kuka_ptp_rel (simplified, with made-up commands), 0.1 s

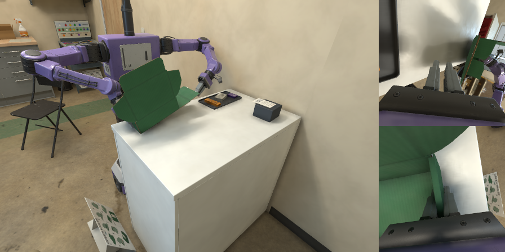R joints 98 71 65 124 53 53 50, 492 -213 928, 44 28 -86, 3 -95 -30, 13. L joints 103 82 63 114 119 58 -2, 455 224 987, 13 -76 -64, 3 -64 77, 14. Torso joints 782. Base. Camera 1309 -523 1442, -66 54 -52, 61 79 4

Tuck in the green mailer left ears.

R: PTP_REL {A1 0.03, A2 0.06, A3 -0.01, A4 0.11, A5 -0.09, A6 0.05, A7 0.06}
R: GRIP(6.8)
L: PTP_REL {A1 -1.20, A2 -2.34, A3 -0.15, A4 -0.65, A5 1.69, A6 -1.94, A7 -0.18}
L: GRIP(52.4)
